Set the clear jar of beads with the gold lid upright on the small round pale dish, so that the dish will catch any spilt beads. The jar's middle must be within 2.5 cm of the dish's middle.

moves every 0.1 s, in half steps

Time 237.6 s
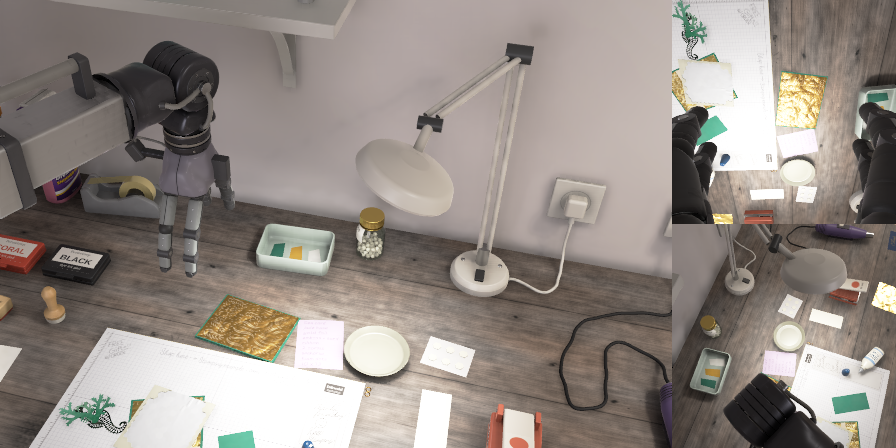C540 R456670446500600500524500597126t518426647i518574647m482574647r482426647e440609427

hold
R500500502502500498500t500506500i500494500m500494500r500506500
R502500504506498495500t500512500i500489500m500489500r500511500
R503498506511494489500t500511500i500489500m500489500r500511500
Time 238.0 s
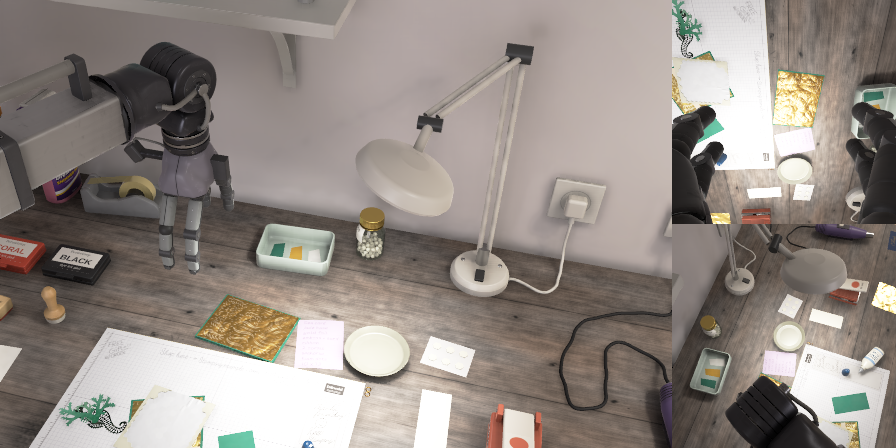C540 R456670447502600503523497597114t518435647i518565647m482565647r482435647e440609426

R505496510517490483500t500509499i500490499m500490499r500510499
R505492514522488478500t500506500i500489500m500489500r500511500
R507488515524488476500t500505500i500496500m500496500r500504500
R509482517524488474500t500505500i500495500m500495500r500505500
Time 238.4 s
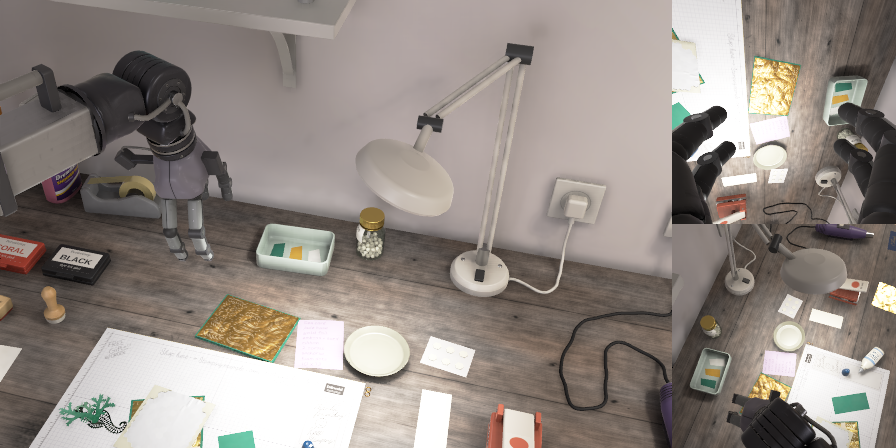C540 R458668450517597519512479597096t518443647i518555647m482555647r482445647e433609420

R509478517523488472500t500500501i500494500m500494500r500506500
R508476519519488471500t500512501i500473499m500473499r500527499
R508472519519488470500t500501500i500499500m500499500r500501500
R510468521517488467500t500503499i500499500m500499500r500501500
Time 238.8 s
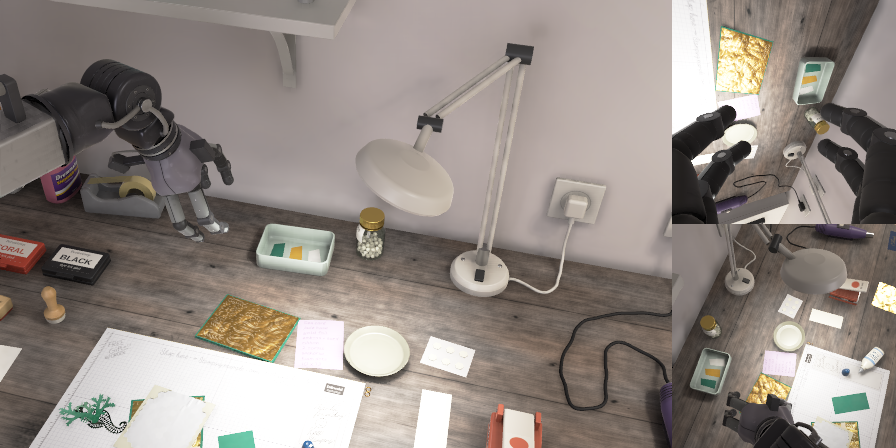C540 R460662455534588534498465593078t518449647i518543647m482543647r482457647e426609415

R508464521515488467500t500497499i500512500m500512500r500488500
R508462523513488467500
R512460523511490465500
R512458525507490464500
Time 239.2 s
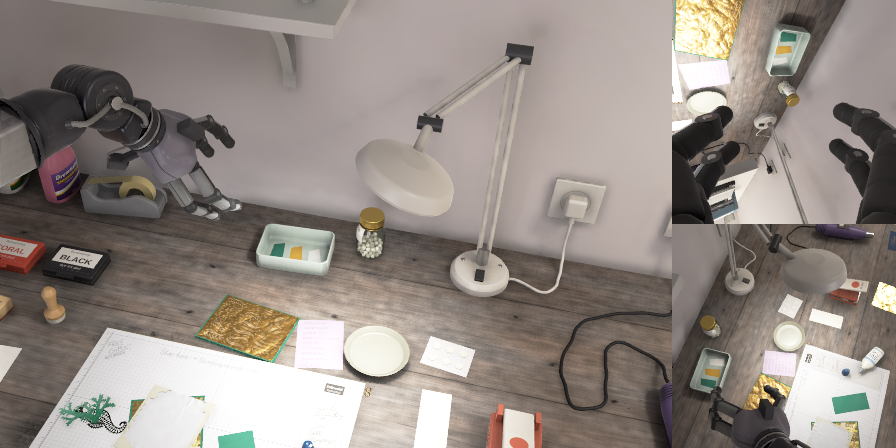C540 R463654460551574544481460590087t518448647i518551647m482551647r482449647e418609412

R512458527505490464500
R514456529503490464500
R516456527499492464500
R513458531495492463500
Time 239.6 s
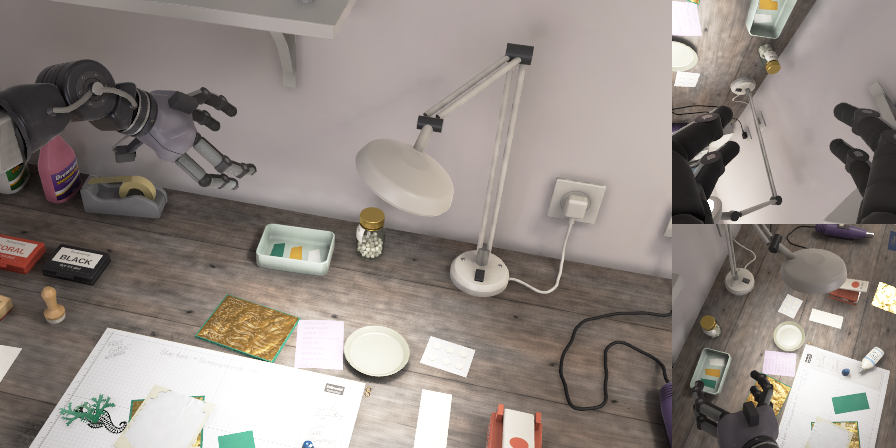C540 R466645466565559548465466588088t518448647i518551647m482551647r482449647e414609415

R513462533491494465500
R517466536487494467500
R519470538483494468500
R519476538480496472500
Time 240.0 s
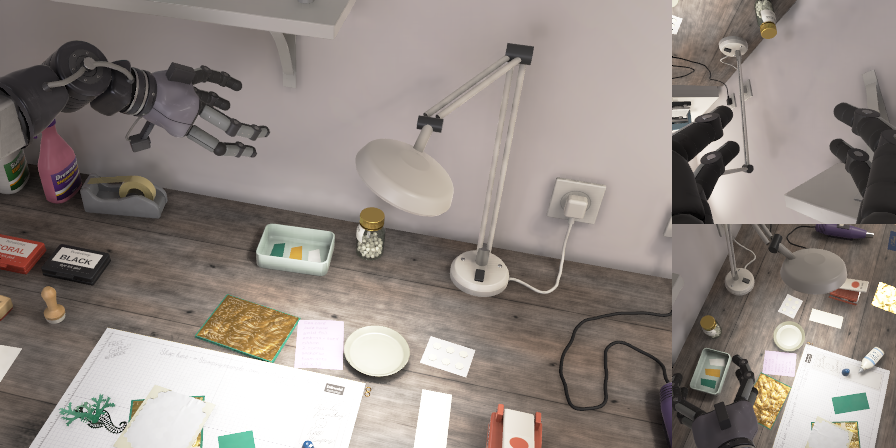C540 R470638473575548546456485588088t518448647i518551647m482551647r482449647e412609422

R517484534480498478500
R512490527483498484500
R507496517489498491500
R505498506492498495500
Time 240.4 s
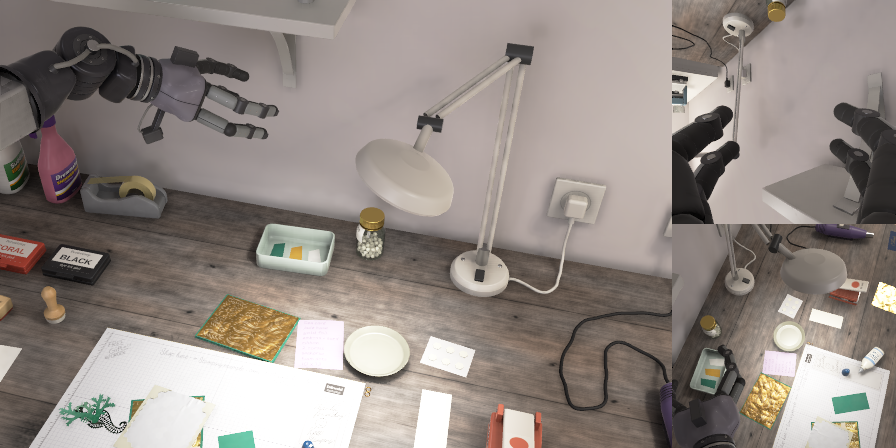C540 R472636478579545542453499588088t518448647i518551647m482551647r482449647e412609430

hold
hold
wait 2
R500504500
R500514500e500514502
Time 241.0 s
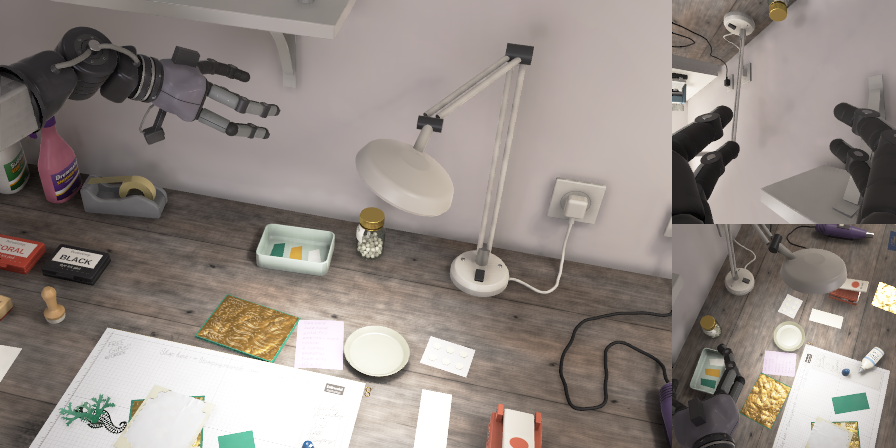C540 R473637478579545542453500588088t518448647i518551647m482551647r482449647e412609431

R500524500e498524502
R500532500e498534502
R500540500e500538502
R500550500e502544502
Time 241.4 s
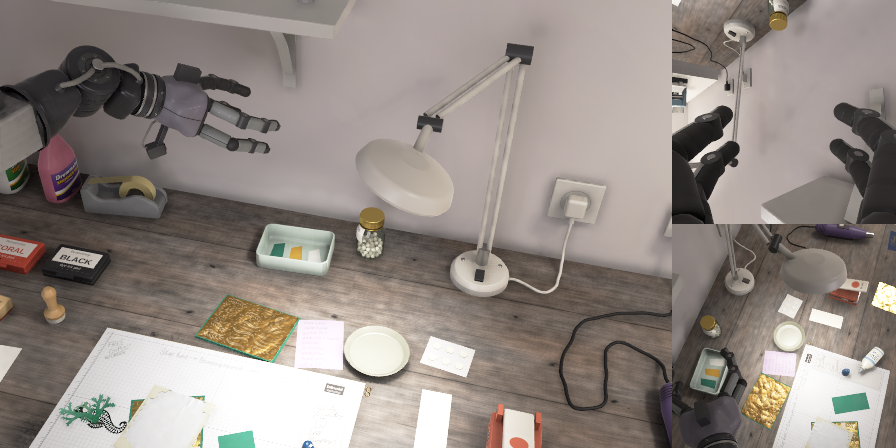C540 R473644478579545542453500588088t518448647i518551647m482551647r482449647e412615431

R500558500e502546502
R500558500e502546502
R500552500e500546502
R500552500e500546502
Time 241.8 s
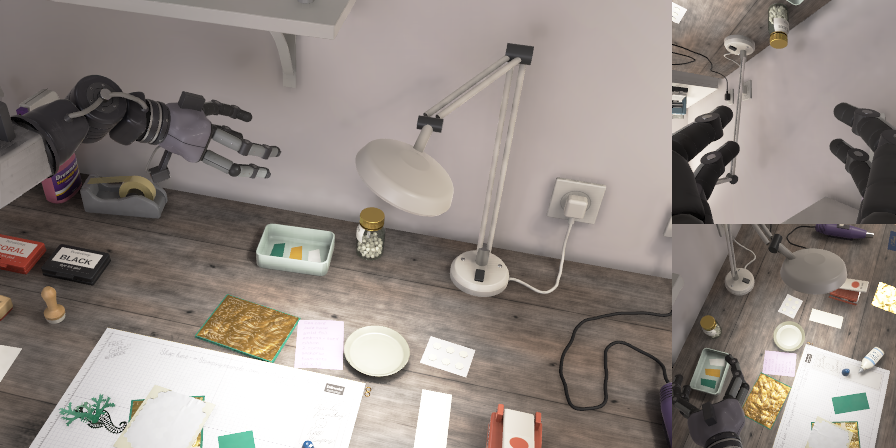C540 R473654478578546542453500588088t518448647i518551647m482551647r482449647e413625431

R500550500e500546502
R500554500e500546502
R500552500e500546502
R500554500e500546502
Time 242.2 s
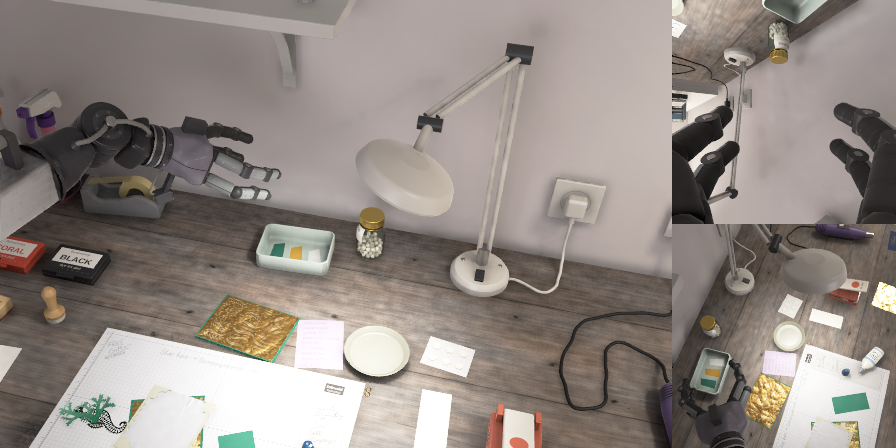C540 R473665478578547541453500588088t518448647i518551647m482551647r482449647e413635431

R500552500e500546502
R500550500e500546502
R500552500e500546502
R500552500e500546502
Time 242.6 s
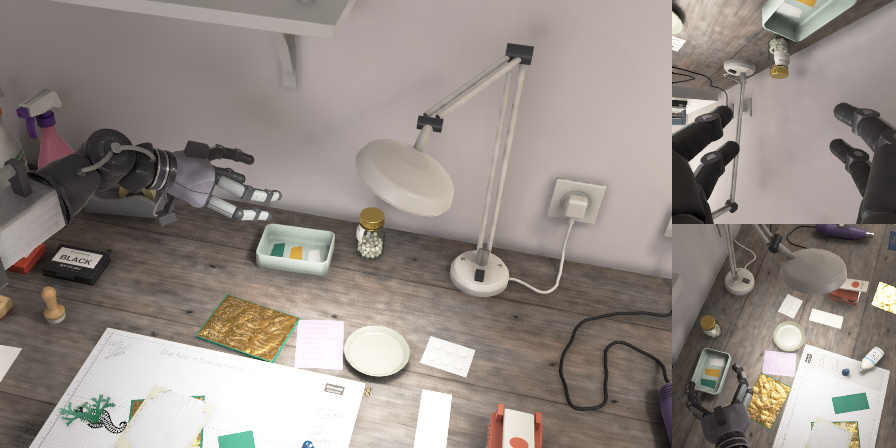C540 R473675478578546542453500588088t518448647i518551647m482551647r482449647e412645431

R500550500e500546502
R500554500e500546502
R500552500e500546502
R500552500e500546502
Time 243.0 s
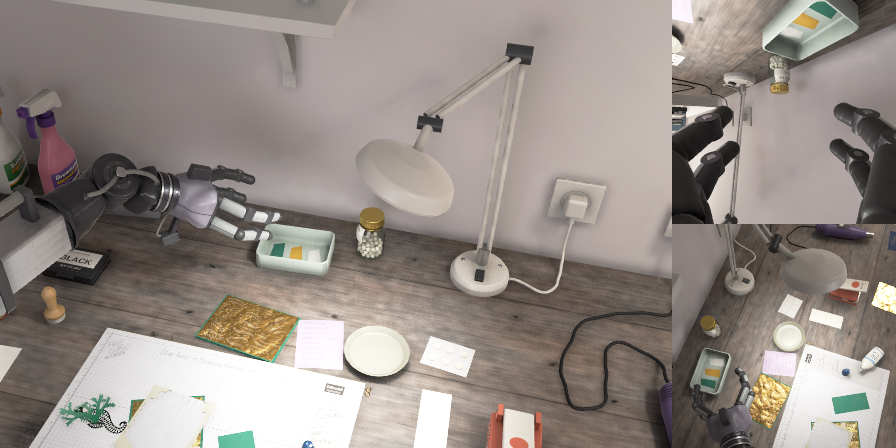C540 R473685478578546541453500588088t518448647i518551647m482551647r482449647e413655431

R500550500e500546502
R500552500e500546502
R500550500e500546502
R500552500e500546502
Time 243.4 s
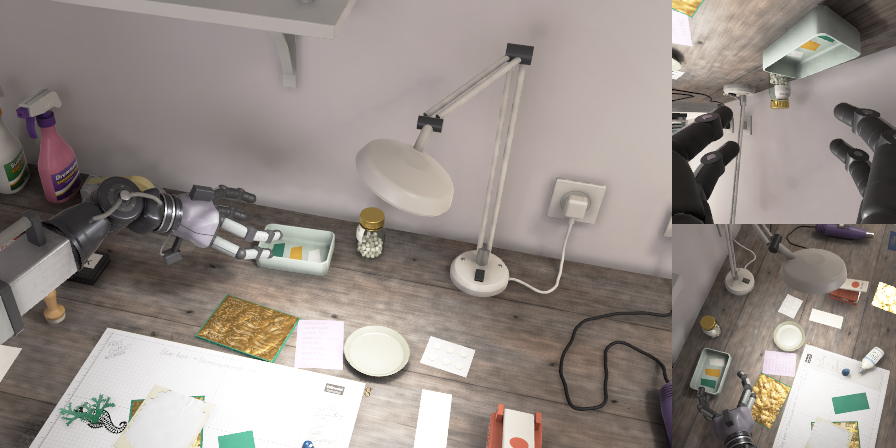C540 R473695478578546542453500588088t518448647i518551647m482551647r482449647e412665431

R500550500e500546502
R500544500e498546500
R500534500e498540500
R500524500e498528500
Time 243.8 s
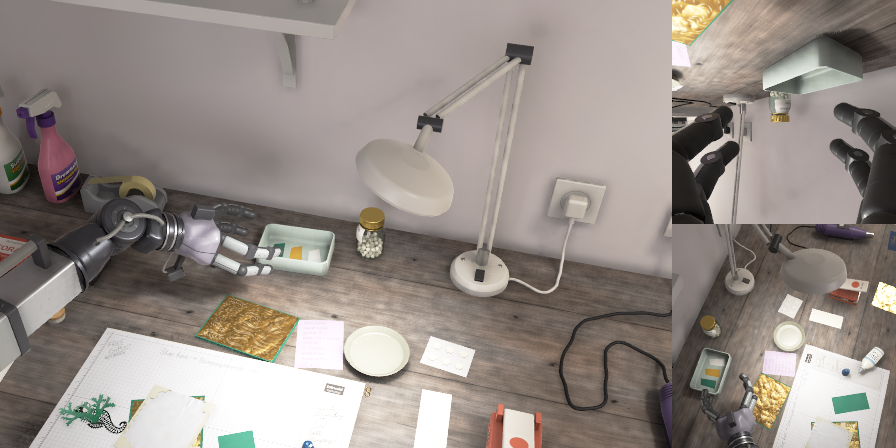C540 R473703478579545542453500588088t518448647i518551647m482551647r482449647e412675431

R500512500e500512500
hold
hold
hold
R512500505
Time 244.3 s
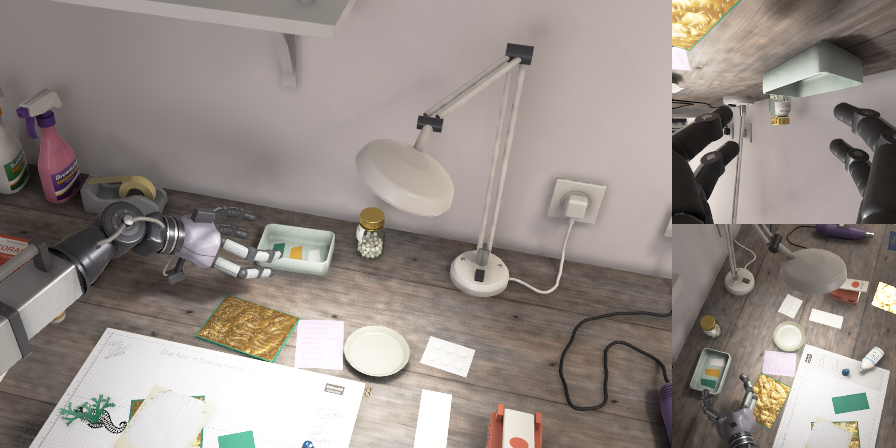C540 R473704478579545542453500588088t518448647i518551647m482551647r482449647e412676431

R525500512
R546500524500502500500
R561500533
R575500541
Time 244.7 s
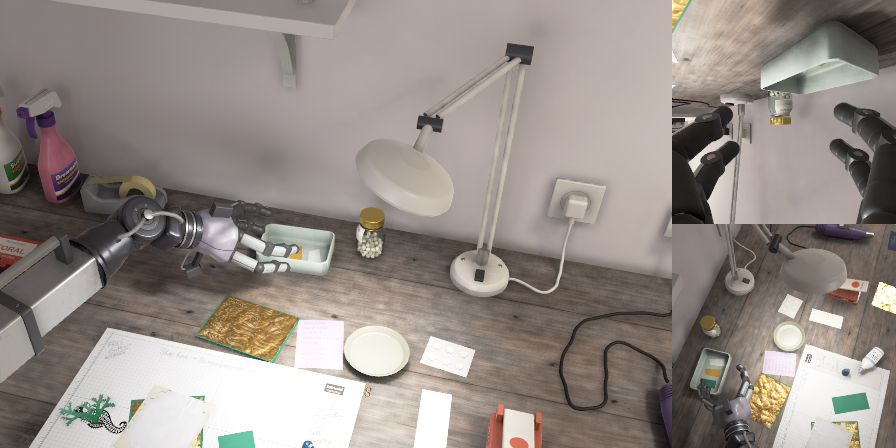C540 R481704482579545541454500589088t518448647i518551647m482551647r482449647e420676436

R577500541
R571498536
R559498533
R542498522
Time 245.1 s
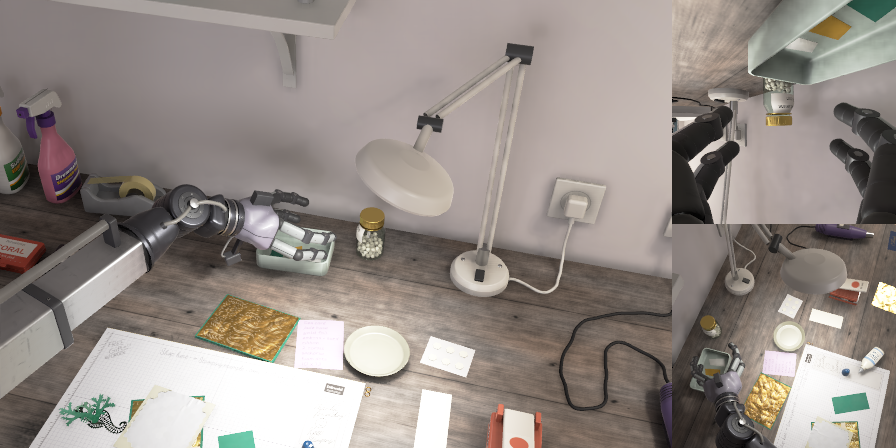C540 R496704490579545541454500589088t518448647i518551647m482551647r482449647e434676444

R525500514
R512498505
hold
hold
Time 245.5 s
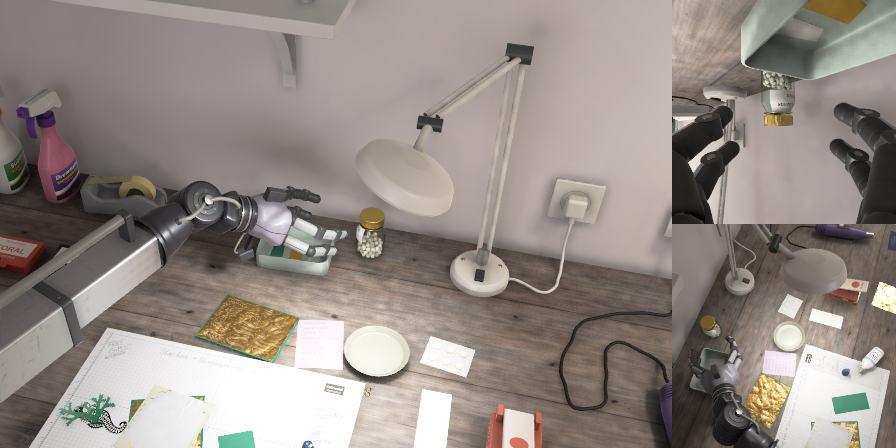C540 R499704492579545541454500589088t518448647i518551647m482551647r482449647e437676446

hold
R512502503t500506500i500498500m500498500r500502500
R528504506500500502500t500508500i500496500m500496500r500504500
R553514517497500508500
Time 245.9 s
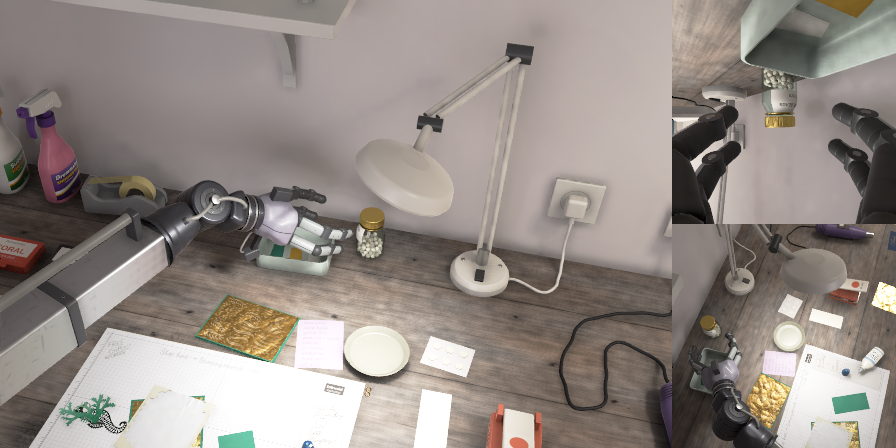C540 R502704493579545541454500589081t518453647i518550647m482550647r482450647e439676447

R568526524495502514500t500502500i500496500m500496500r500504500
R568538528490502519500i500496500m500496500r500504500
R560542527488500521500i500496500m500496500r500504500
R548540522488500521500t500501500i500496500m500496500r500504500
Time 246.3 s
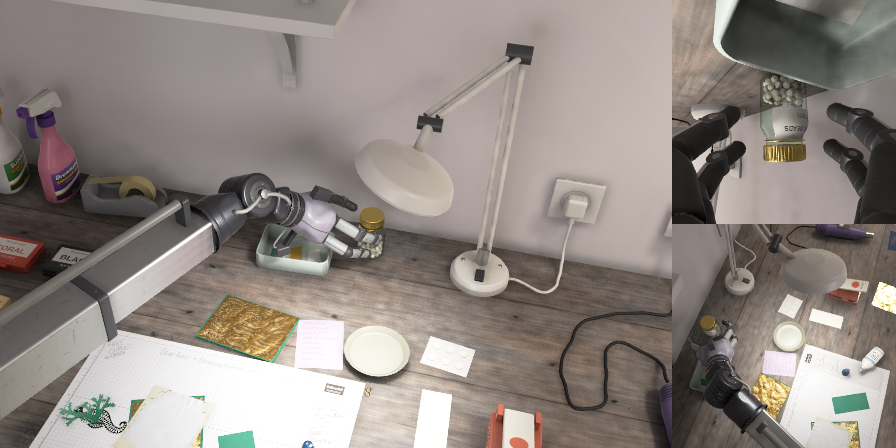C540 R517712498572559537454500589074t518455647i518545647m482545647r482455647e455676455

R536534519490500519500t500503500i500495500m500495500r500505500
R521524512493500513500i500495500m500495500
R514514505495500508500t500504500i500495500m500495500r500505500
Rt500505500i500495500m500495500r500505500
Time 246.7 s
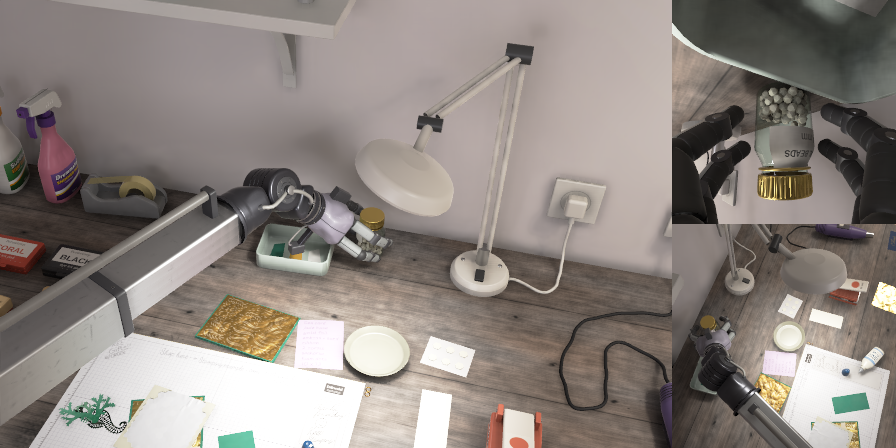C540 R521717501567566534455500589065t518459647i518539647m482539647r482460647e464676460

Rt500505500i500495500m500495500r500505500
Rt500505500i500495500m500495500r500505500
Rt500505500i500495500m500495500r500505500
Rt500505500i500495500m500495500r500505500
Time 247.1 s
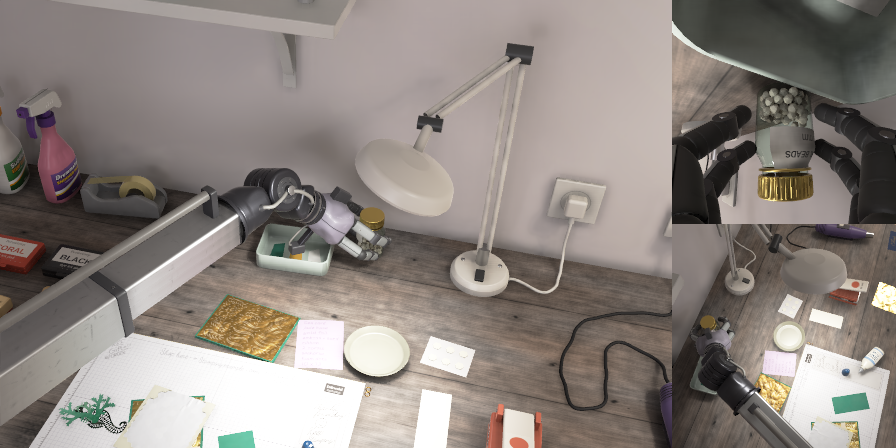C540 R521717501567566534455500589052t518465647i518534647m482534647r482466647e464676460

Rt500505500i500494500m500494500r500505500
Rt500505500i500494500m500494500r500506500
Rt500506500i500494500m500494500r500506500
Rt500501500i500499500m500499500r500506500
Rt500505499i500492498m500492498r500507498
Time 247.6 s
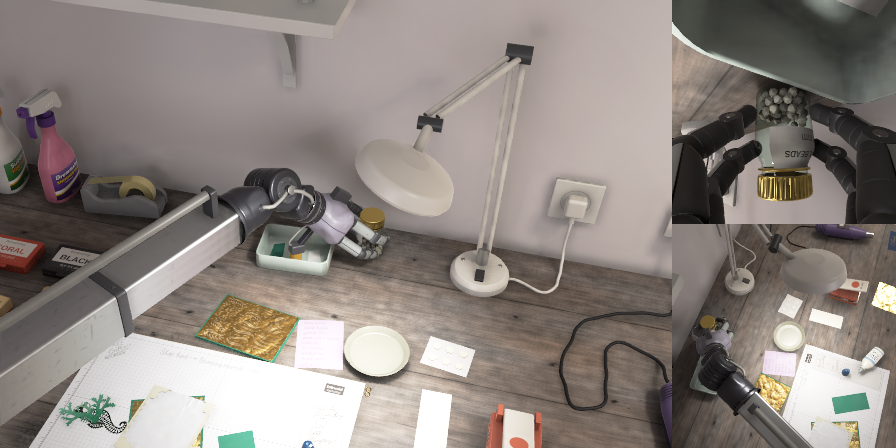C540 R521717501567566534455500589044t518470647i518530647m482530647r482471647e464676460

Rt500510497i500485495m500484495r500513496
Rt500514496i500479493m500478493r500519494
Ri500480494m500480494
Rm500482495
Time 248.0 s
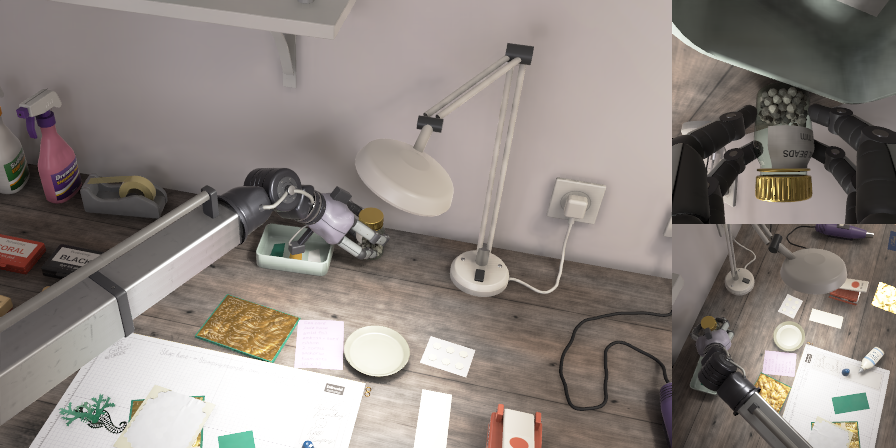C540 R521717501567566534455500589041t519471647i518527646m482527646r482472647e464676460

hold
R500496500502500498500
R500492496505500494500
R499480484505498488500
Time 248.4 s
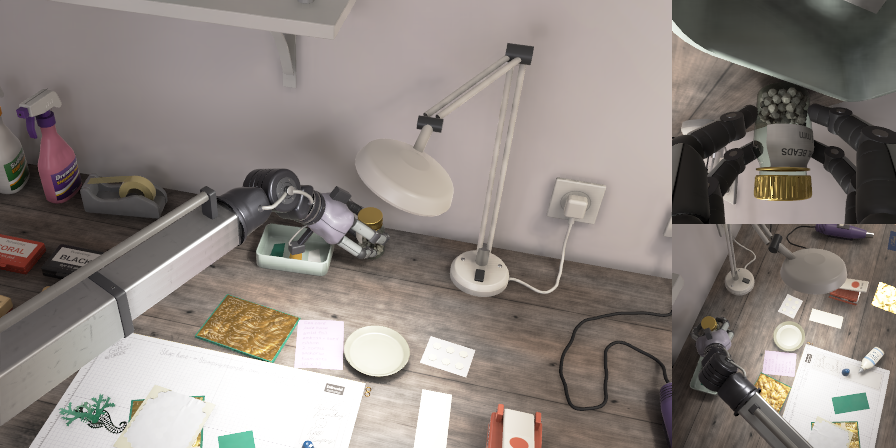C540 R521716500568565535454499589040t519471646i518527646m482527646r482472647e464676459

R499472466507496485500
R499468442509494485500
R499470418509494485500
R498476403507494489500
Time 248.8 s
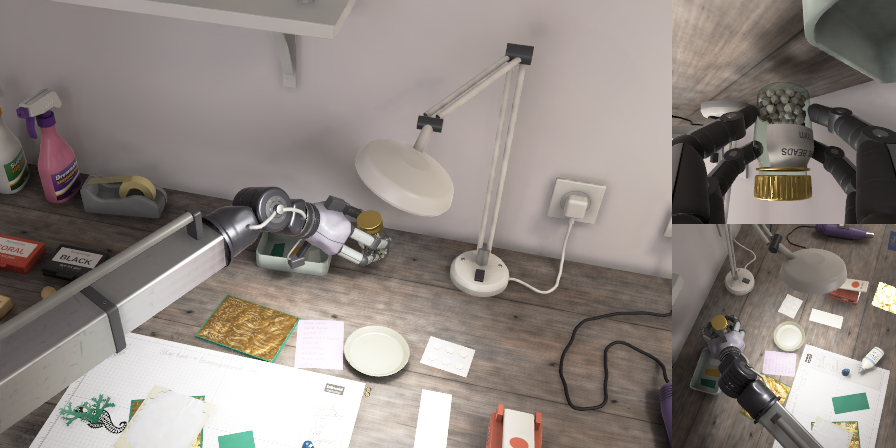C540 R521710489573555541451499587040t519471646i518527646m482527646r482472647e460676445

R501482398505492490500
R501488398503492494500t500513496i500480494m500481494r500520494
R501492396502494496500
R501496396500494498500
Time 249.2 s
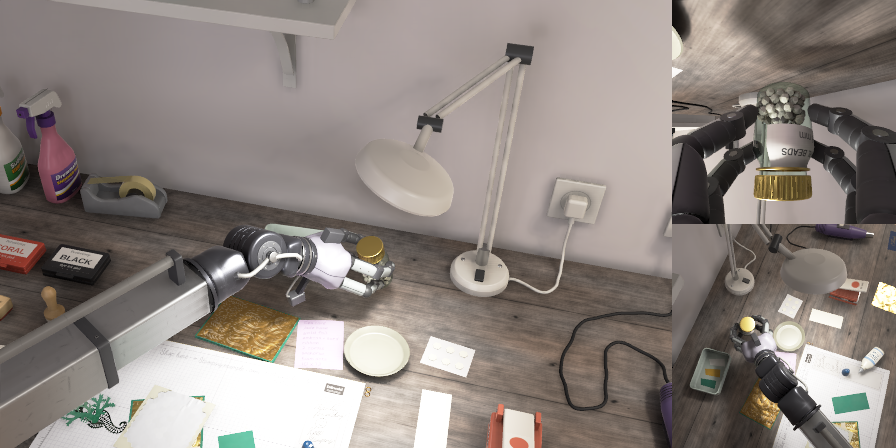C540 R521707468573550546447500585040t519472646i518527646m482526646r482472646e458676422

R501500396500494500500
R501504400498494502500
R503506402498494502500
R501508416498496504500
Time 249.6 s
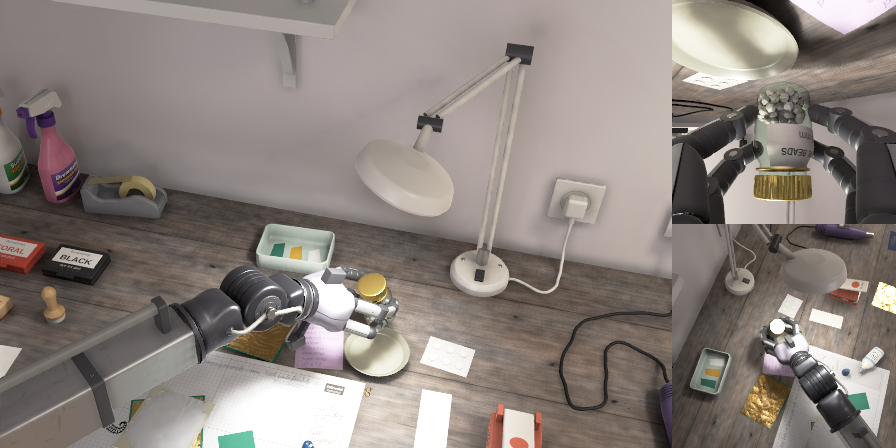C540 R521708447570551549443500582039t519472646i518527646m482526646r482472646e458676401

R502512436495496506500
R501514460495498506500
R502512480495500506500
R499506494
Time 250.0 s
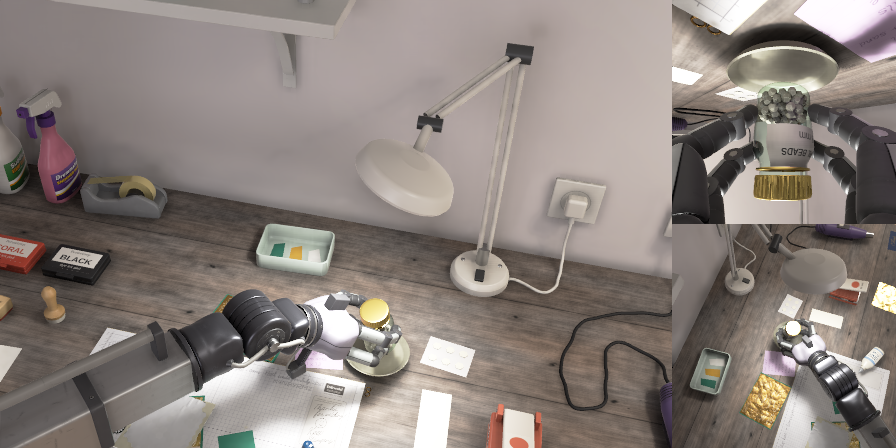C540 R521710438568555549441500581039t519472646i518527646m482526646r482472646e459676393

hold
R500500498
hold
hold
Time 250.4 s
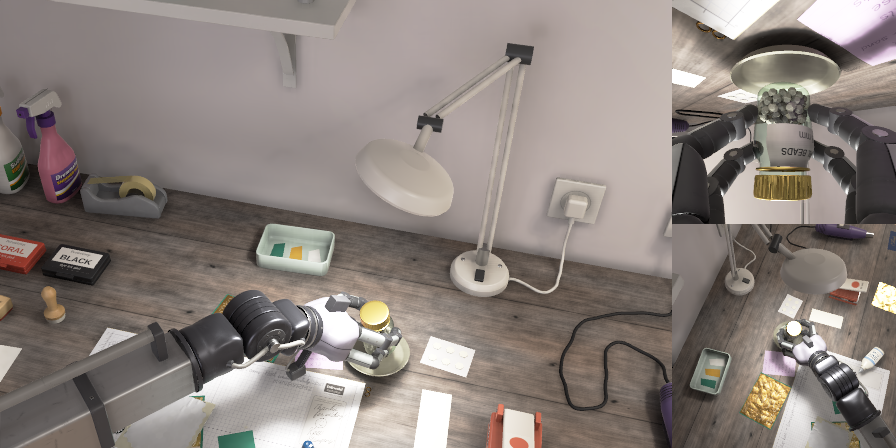C540 R521710437567556549442500581039t519472646i518527646m482526646r482472646e460676393

hold
hold
hold
hold
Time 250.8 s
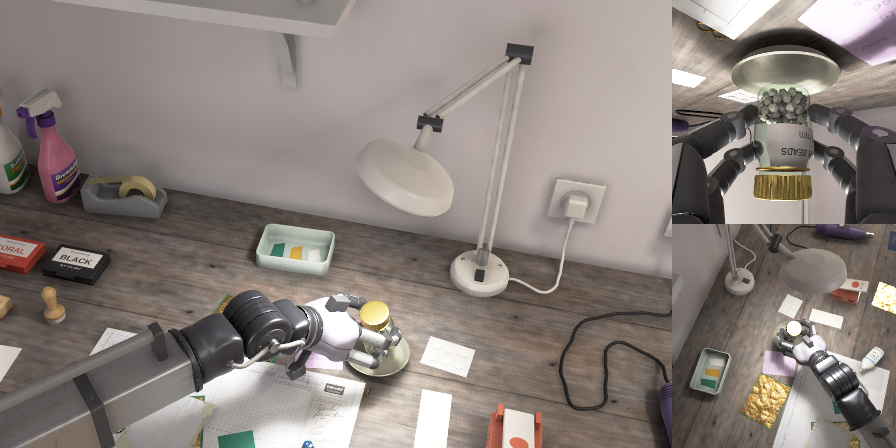C540 R521710437567556549442500581039t519472646i518527646m482526646r482472646e460676393

R500502500
R500506500498498502500
R500508500498498504500
R500510500497500506500
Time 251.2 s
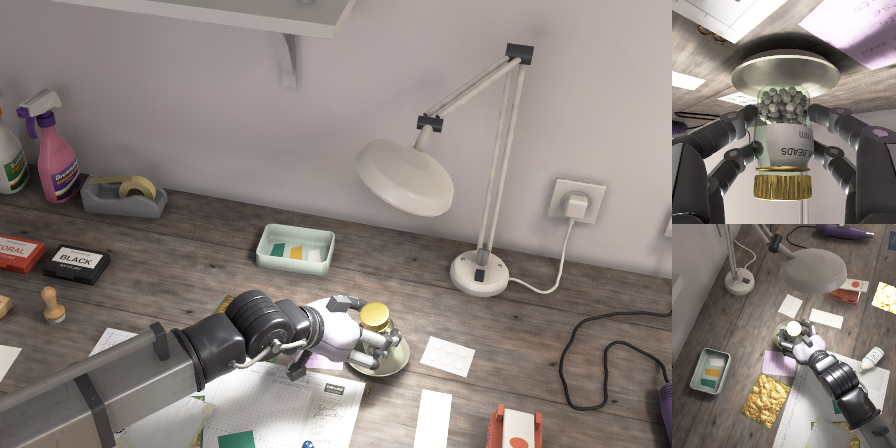C540 R521711437566557549441500581039t519472646i518527646m482526646r482472646e460676393

R500510500495500506500
R500512500495500506500
R502510498495500506500
R500510498497500506500
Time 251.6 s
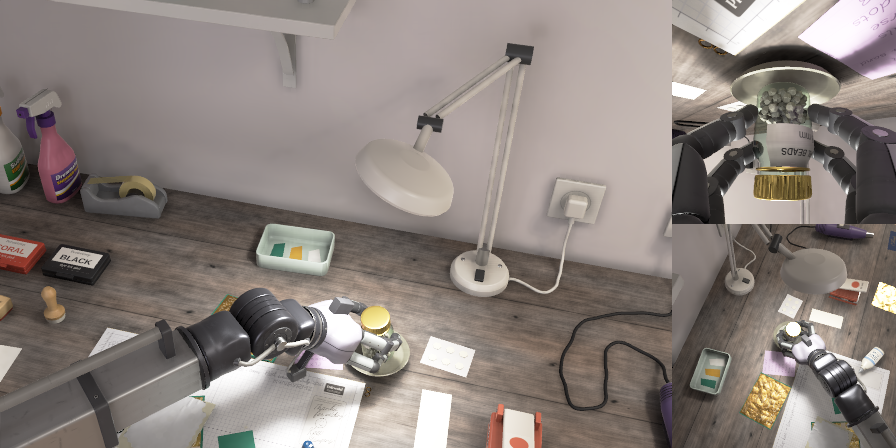C540 R521714437564561547441500581039t519472646i518527646m482526646r482472646e462676394

R500508500498500504500
R500506500498500504500
R500504500
R500500500500500500500
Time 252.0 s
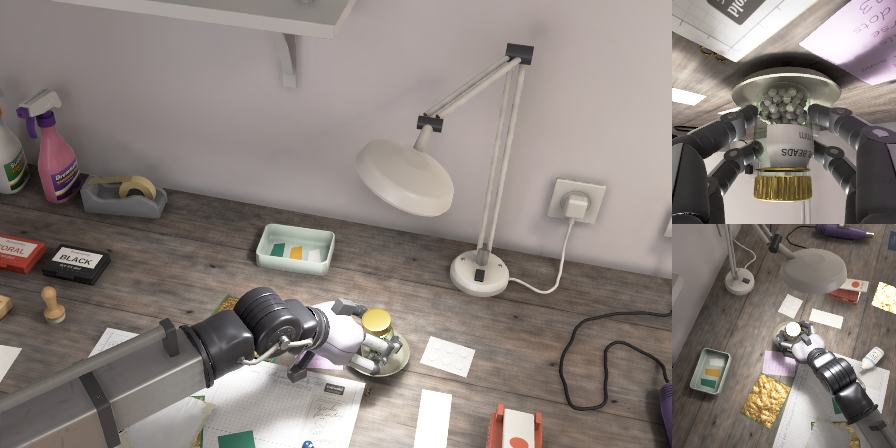C540 R521715437562563546441500581039t519472646i518527646m482526646r482472646e463676394

hold
hold
hold
hold
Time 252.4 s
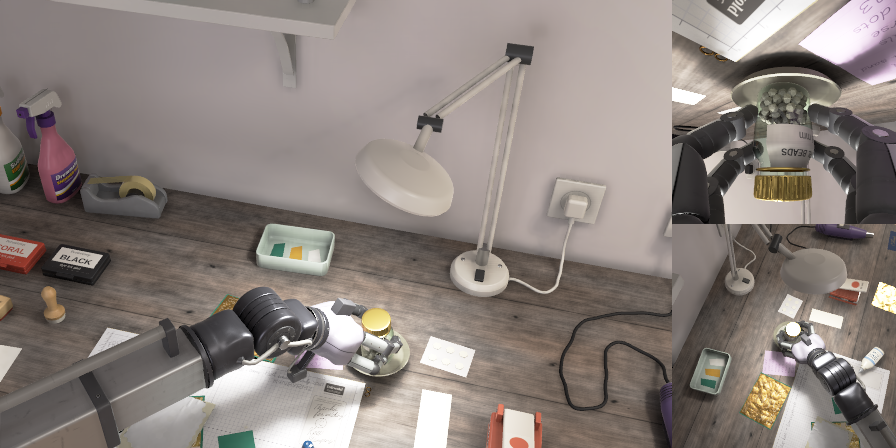C540 R521715437563563546441500581039t519472646i518527646m482526646r482472646e463676394

hold
hold
Rm500482495
R498500498t499506499i500488497m500490498r500512497
Rt499489501i500509501m500510501r500492501
